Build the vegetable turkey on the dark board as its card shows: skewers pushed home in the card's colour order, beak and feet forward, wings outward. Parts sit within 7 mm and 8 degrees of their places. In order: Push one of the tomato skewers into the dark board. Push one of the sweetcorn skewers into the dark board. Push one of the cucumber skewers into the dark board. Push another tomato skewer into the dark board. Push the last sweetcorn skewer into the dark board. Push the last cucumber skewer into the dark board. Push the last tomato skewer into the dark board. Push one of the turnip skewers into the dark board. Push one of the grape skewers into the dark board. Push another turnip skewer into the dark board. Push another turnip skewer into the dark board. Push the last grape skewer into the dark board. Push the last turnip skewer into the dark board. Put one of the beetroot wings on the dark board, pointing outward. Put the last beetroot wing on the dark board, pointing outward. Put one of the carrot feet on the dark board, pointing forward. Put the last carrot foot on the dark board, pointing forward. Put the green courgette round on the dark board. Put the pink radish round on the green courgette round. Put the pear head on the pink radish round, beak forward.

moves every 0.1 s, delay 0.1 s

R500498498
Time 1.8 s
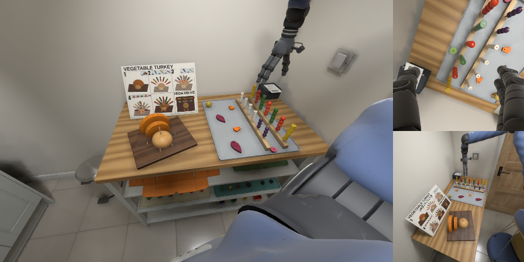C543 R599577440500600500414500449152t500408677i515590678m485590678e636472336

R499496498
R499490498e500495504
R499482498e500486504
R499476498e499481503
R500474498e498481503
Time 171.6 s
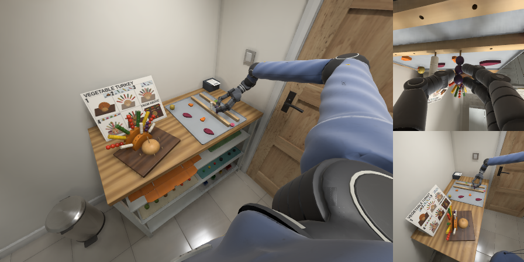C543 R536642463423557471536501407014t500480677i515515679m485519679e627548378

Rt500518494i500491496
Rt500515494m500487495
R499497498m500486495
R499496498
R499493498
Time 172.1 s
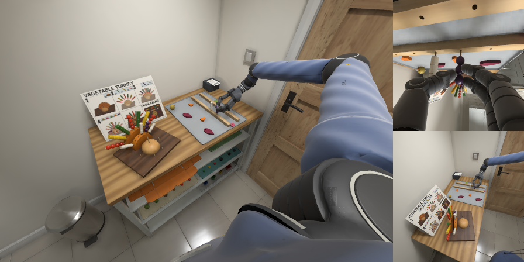C543 R537642463423557471536501407009t500484676i515514678m485518679e627548378

R500489498
R500480498
R499472498
R498467497
R496467496
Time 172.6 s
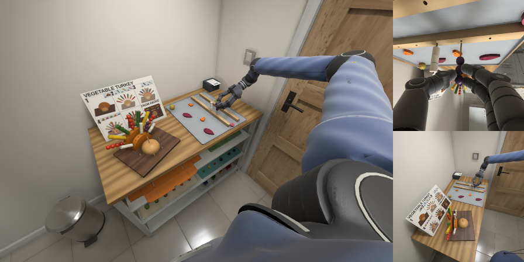C543 R536634462423557472535501406009t500485676i515514678m485519679e629545376

R487473490501500499500t500515494i500491496m500484494
R476481483503501499500
R466489477504501498500t500514494
R460494472504501498500t500515494i500490496m500483493
R455496469504501498500t500517492i500488495m500482492
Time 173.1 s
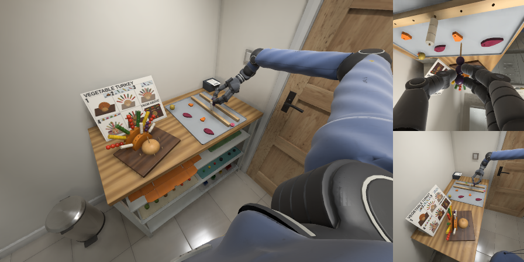C543 R527622456424560475534504406009t500485676i515514677m485519679e635544371

R455497469505502497500t500519492i500487495m500480492
R455497469505502497500
R456497469505502498500
R455497469505502498500e498499502
R455497468505502497500e494496505
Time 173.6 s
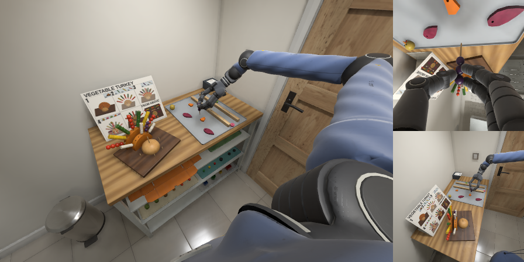C543 R502621440427566483532511406009t500485676i515514678m485518679e638546369

R453495467505502497500e488496509
R454496468505502497500e485496512
R455499469505501498500e484495513
R455498469505501498500
R456496469505502497500
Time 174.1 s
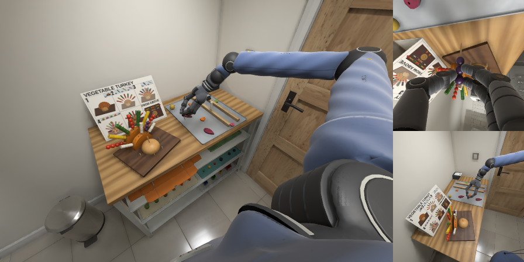C543 R477619424431571491530518406009t500485676i515514678m485518679e631541375

R455497469505502497500
R455497469505502497500e468492520
R456497469505502497500e465489520
R456497469505501498500e463489519
R456498468505501498500
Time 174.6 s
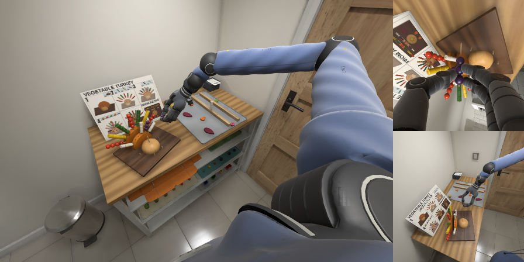C543 R452618408435576501528525407009t500485676i515514678m485518679e614536386

R455496469505502497500
R455496469505502497500e447487520
R455497469505502497500e443483517
R456498469505502497500
R458499470505501497500
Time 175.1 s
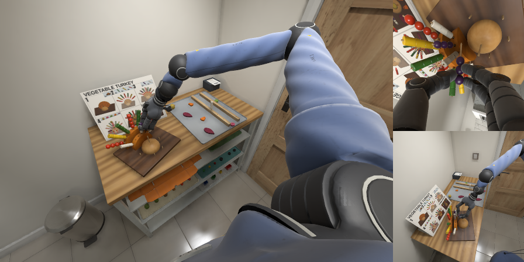C543 R428618391439579510526532409009t500485676i515514678m485518679e585528397

R460498472505501497500t500518492i500486494m500479491e440488509
R469502479504501498500e451491505
R479506487503501499500
R491507494502501499500
R499506500
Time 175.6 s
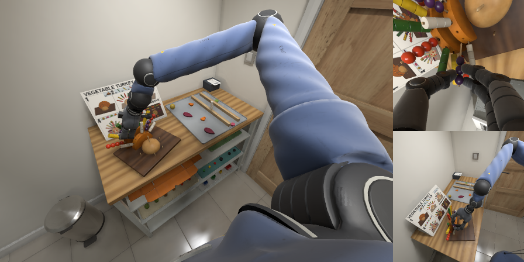C543 R410620379443580517526537411009t500485676i515514678m485518679e557522402

hold
hold
hold
R499499498
hold
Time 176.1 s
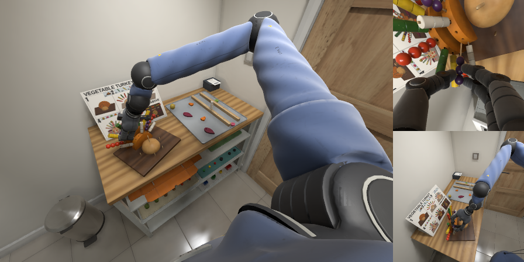C543 R409621380444581518526538411009t500485676i515514678m485518679e555523402

hold
R501499499
R501499499
hold
hold
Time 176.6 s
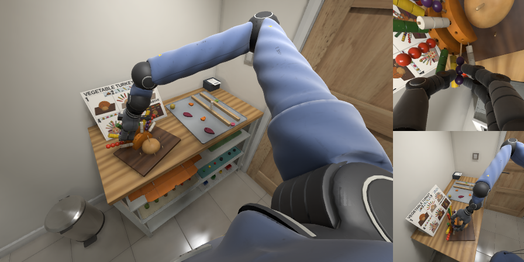C543 R409622380444581518526538411009t500485676i515514678m485518679e555523402

R500499499
R501501499500499501500
R502503499500498503500
R503504499500498504500
R503504499500499503500
R500503499500499502500
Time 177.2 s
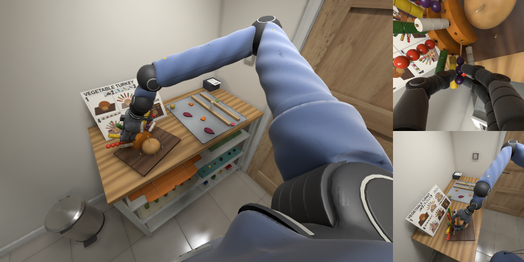C543 R410623380441579517526539412009t500485676i515514678m485518679e559527402

R498503500
R498504500t500517493m500478490
R499504500
R500504501
R501503501
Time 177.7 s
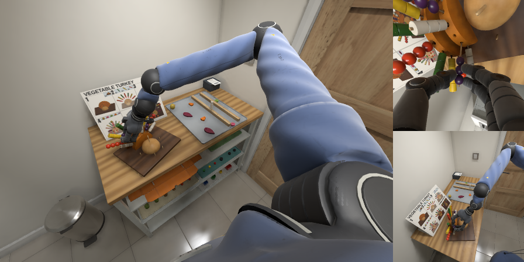C543 R410626381439578516526539412009t500485676i515514678m485518679e561530402

R502503501
R502503501500500500500
R501503501
R501503501
R502503501
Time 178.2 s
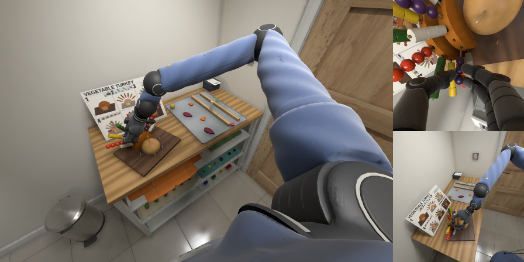C543 R411628382439578516526539412009t500485676i515514677m485518679e562532403

R502503501e505503500
R501503501e505503500
R500503500e504504500
R501503500
R501503501
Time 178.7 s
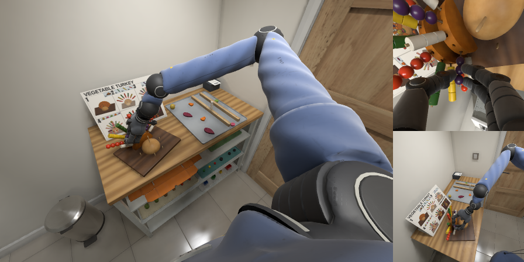C543 R412631383439578516526539412009t500485676i515514677m485518678e563533403

R501503501
R500498499
hold
hold
R499499498
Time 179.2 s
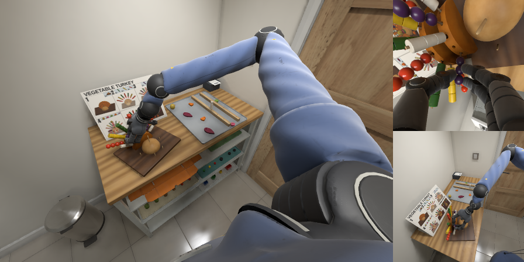C543 R412631384439578516526539412009t500485676i515514677m485518678e564534403

hold
hold
Rt500512495i500490496m500485494
Rt500504499i500497499m500495499
Rt500499500i500501500m500501500
Rt500498500i500503500m500502500
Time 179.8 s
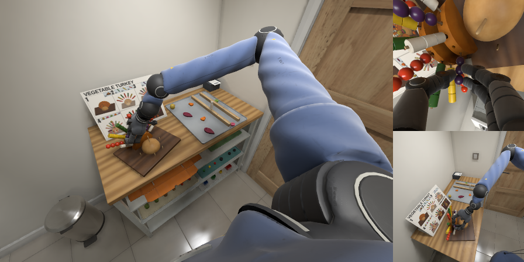C543 R412631384439578516526539412010t500484677i515514678m485519679e563534403

Rt500497499i500504500m500503499
Rt500495499i500505500m500504499
Rt500492500i500507500m500506499
Rm500503500
Rm500501500
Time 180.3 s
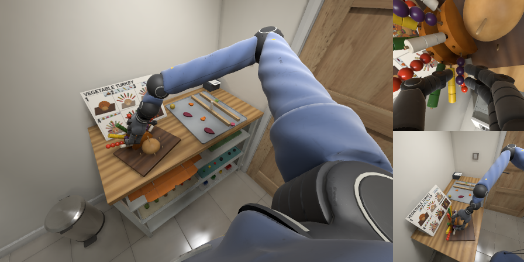C543 R412631384439578516526539412024t500476676i515521678m485525678e563534403

Rt500499500m500499500
R500498498
R503495498
R507490498
R513485498
R520482502499500500500t500501500
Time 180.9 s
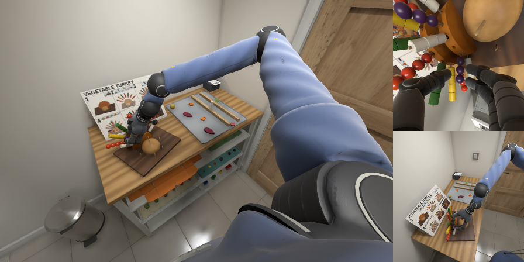C543 R414629383439578516526539412027t500474676i515523678m485525678e566533402

R527485511497499501500t500504499i500498500m500497499
R533490519496499502500t500501500i500501500m500499500e552506489
R537495527496499502500t500503500i500498500m500498500e555509486
R539498531495498502500t500499501i500500501m500500501e556512483
R540500532495498502500e555512481
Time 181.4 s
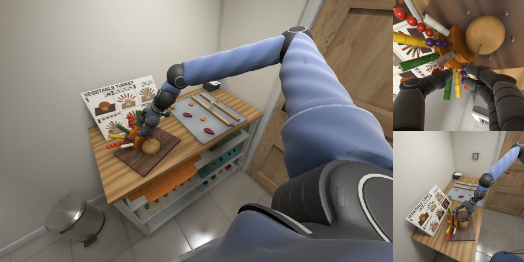C543 R429624392437577512526535410024t500477676i515523678m485523678e588533397

R540498534495498503500
R539498533495498503500t500499500
R539499533495499502500
R540499533495499502500e533507482
R540499533495498502500e529505483
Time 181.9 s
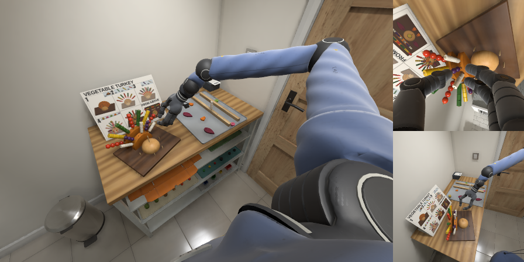C543 R452623411433575502528528408025t500476677i515523678m485523679e614539386

R540499532495498502500e527505484
R540500532495499502500
R539498533495499502500
R539498533495499502500
R539499533496499502500e509501493
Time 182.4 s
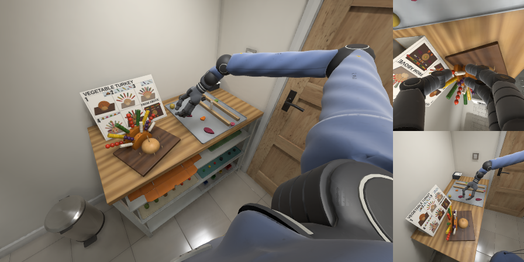C543 R474623429430571493530520407025t500475677i515523678m485523679e627542378

R540499533496498502500
R540498533495498502500
R540500532495499502500
R539499532495499502500
R539499533495498502500
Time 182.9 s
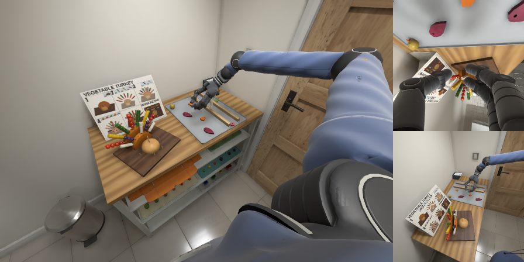C543 R497623448427566484532512406025t500475677i515523678m485523679e631543375

R538500533496498502500e485495511
R538502532496499501500e481493513
R538505531495499501500
R537509530495498502500
R533513527496498501500
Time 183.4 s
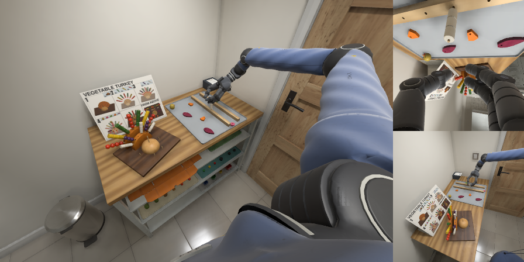C543 R519625467425561476534505406025t500475677i515523678m485523679e624541380

R526513523497499501500
R516509514
R508505506499500499500
R502501500
hold
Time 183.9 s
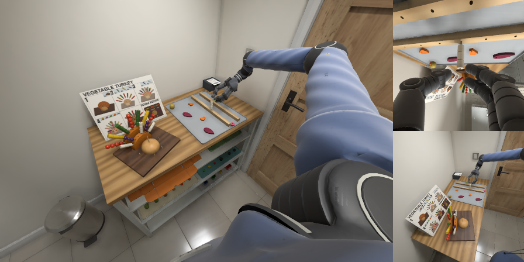C543 R532631478423557471536500407025t500475677i515523678m485523679e611541387

hold
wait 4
R499498498
hold
hold
R498500497
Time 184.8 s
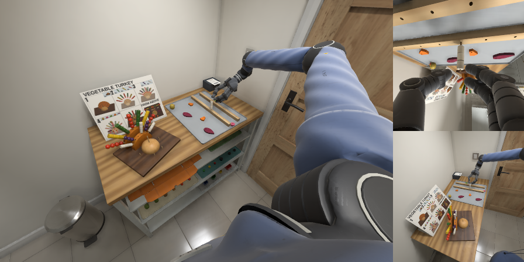C543 R532631478424558471536500407025t500475677i515523678m485523679e611541388

R496503497
R494507496501500501500
R492510495
R492513494
R491511495501499500500t500505500i500495500m500495500
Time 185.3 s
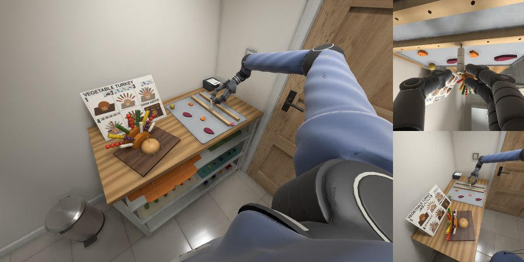C543 R529635477423557471536501407025t500475677i515523678m485523679e612544387

R493508495i500494500m500494500
R495504496t500505500i500494500m500494500
Rt500505500i500494500m500494500
Rt500505500i500494500m500494500
Rt500500499i500499499m500497499
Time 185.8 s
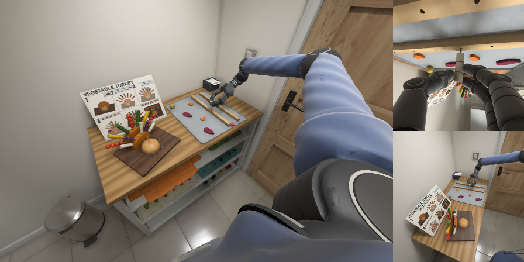C543 R526640475424558471537501407013t500481677i515517679m485517679e611547388

Rt500508497i500493497m500494497
Rt500516493i500488495m500489495
Rt500522490i500484493m500485493
Ri500484493
hold
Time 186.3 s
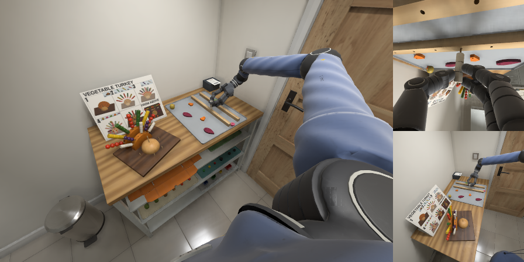C543 R526640475424558471537501407009t500483676i515515678m485514678e612547388

hold
R499496499
R499493498
R500489498
R500480498
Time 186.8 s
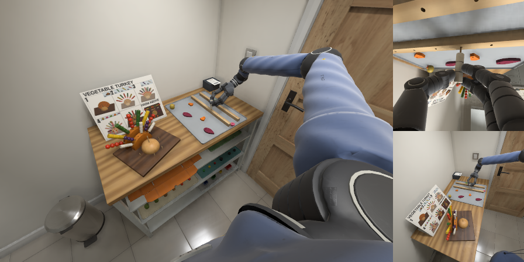C543 R527638475424558471537501407009t500483676i515515678m485514678e612546387

R499472498
R499468497
R498466494
R497467486
R496471476
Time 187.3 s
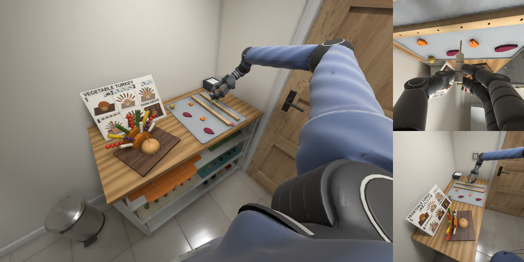C543 R526623474424558471536502407009t500483676i515515678m485514678e615540385

R494476465501499499500
R490479458502499499500
R482483457501499499500
R475489459501498499500
R466494463501498499500e507503494
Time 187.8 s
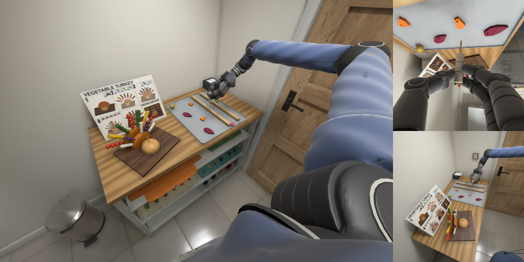C543 R520612454425560472537503407009t500483676i515515678m485514678e631539374

R461496466501499499500e503500497
R459497467501499499500
R459498467501499499500
R458498467501499500500
R458498467501499500500
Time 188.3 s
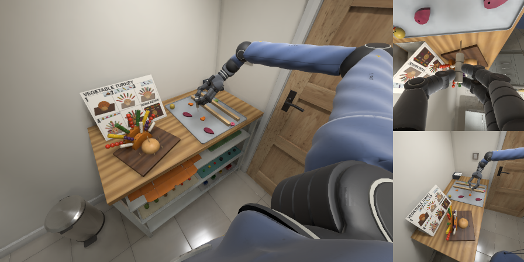C543 R498611436428563472539504408009t500483676i515515678m485514678e634539372

R458499467502499499500e489500508
R458499467502499499500e488497509
R458498467e488498509
R459498467501499500500
R459498467502499499500
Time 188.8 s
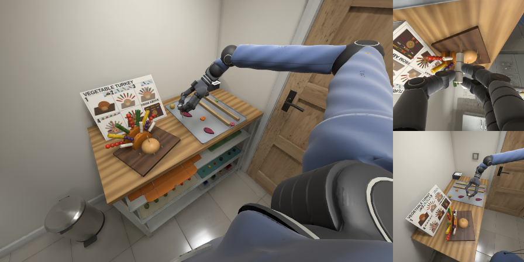C543 R476610418429565473541506409009t500483676i515515678m485514678e629538376

R458498467502499499500
R458498467501499499500e477496515
R458498468501499499500e475495516
R458498470502499499500e473494516
R457498473
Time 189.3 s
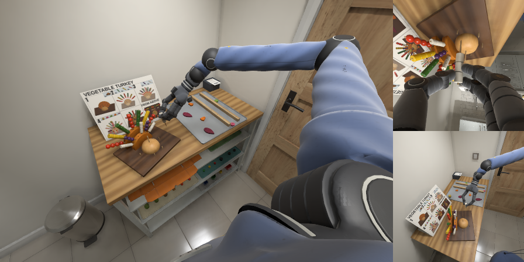C543 R453611401432568473543508410009t500483676i515515678m485514678e616537385

R454498479501499499500
R452499485502499499500
R451500489502499499500e455495518
R455501492e458495515
R464504494501500500500
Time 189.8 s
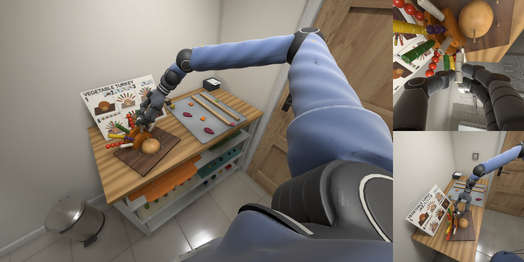C543 R427611392434570473545509411009t500483676i515515678m485514678e593533395

R476508496501500500500
R489509498501500500500
R497507500
hold
R499500499
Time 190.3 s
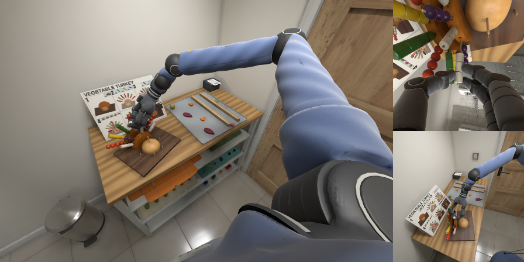C543 R418616391435571474546509412009t500483676i515515678m485514678e582534399

hold
hold
hold
R500501498500500501500
R499503498
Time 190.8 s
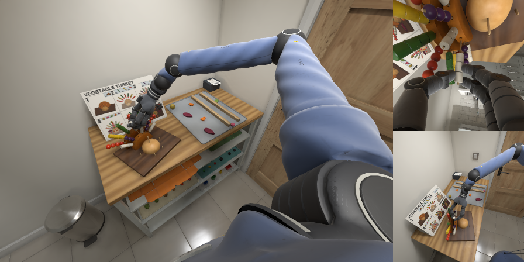C543 R418616392434571474545510411009t500483676i515515678m485514678e582535399

R498504499500500502500
R498504499500500502500
R498504499499500502500
R498503499499501502500
R498503498
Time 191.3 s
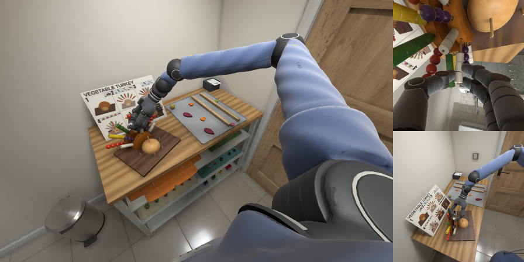C543 R417619392432568473545510411009t500483676i515515678m485514678e582538399

R498503497
R498503498
R498504499
R499504499
R500503499
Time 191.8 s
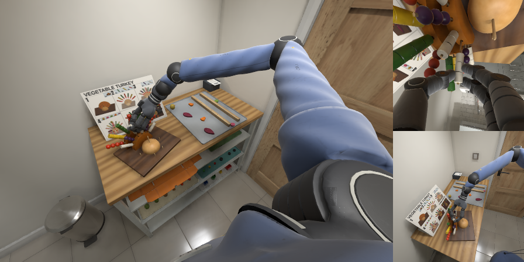C543 R416622392431568474544510411009t500483676i515515678m485514678e582540400

R501503499
R501503500
R501503500
R501504499e501501500
R500504499
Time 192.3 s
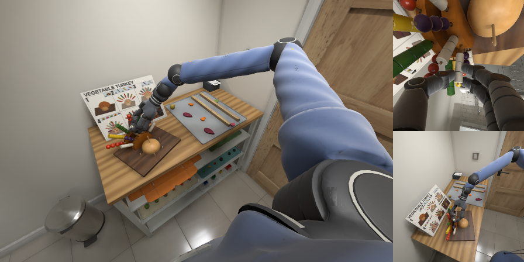C543 R416624392431568474544510411009t500483676i515515678m485514678e582541400

R500503499
R500504499
R500504500
R500504500
R501503499
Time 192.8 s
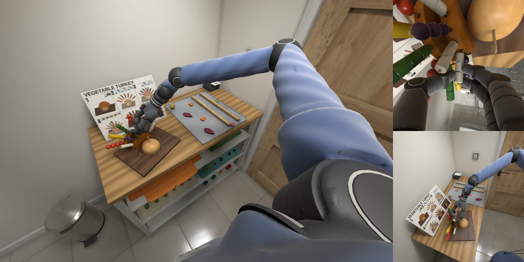C543 R416627393431568474544510411009t500483676i515515678m485514678e582542400

R500499499
hold
R499499499
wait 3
Rt500517493i500485494m500486495
Rt500508497i500493498m500494498
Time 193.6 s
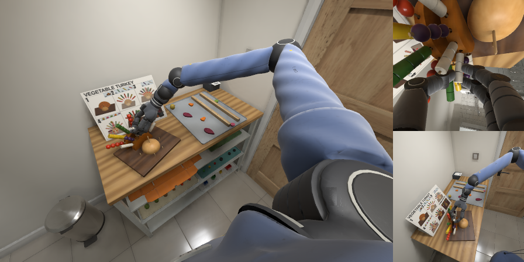C543 R417627393431568474544510411009t500483676i515515678m485515678e582542400

R500499498t500499500i500501500m500501500
Rt500498500i500502500m500502500
Rt500498500i500503500m500503500
Rt500497500i500504500m500503500
Rt500494500i500506500m500506500
Rt500496500
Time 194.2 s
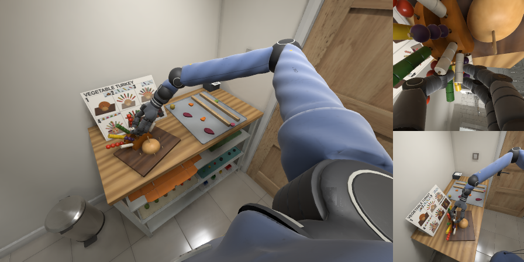C543 R417628393431568474544510411017t500479676i515519678m485519678e582542400

hold
hold
hold
R501495499
R502491499
